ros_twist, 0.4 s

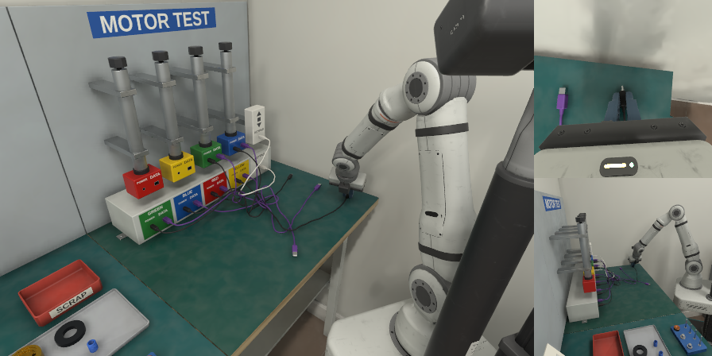R 555 -71 16, 37 -35 -86, -70 -71 0, 11. Base. Camera -269 484 616, 83 -26 -49, -30 -95 0

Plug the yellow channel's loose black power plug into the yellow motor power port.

twist: {linear: {x: 0.000, y: 0.008, z: 0.099}, angular: {x: 0.00, y: 0.00, z: 0.00}}
gripper: {position: 0.000}
cmd_vel: {linear: {x: 0.000, y: 0.000}, angular: {z: 0.000}}
